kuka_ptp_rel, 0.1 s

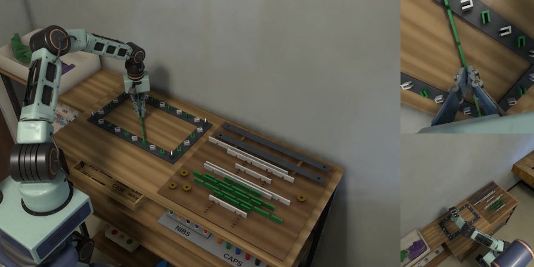R joints -36 55 -38 83 38 56 -57, 594 127 38, 0 1 -100, -70 72 1, 4. Torso joints 331. Base. Camera -388 -826 1147, 61 41 -67, 55 -83 0

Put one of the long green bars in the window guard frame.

PTP_REL {A1 0.05, A2 0.04, A3 0.06, A4 0.00, A5 0.04, A6 -0.07, A7 -0.05}
GRIP(19.9)
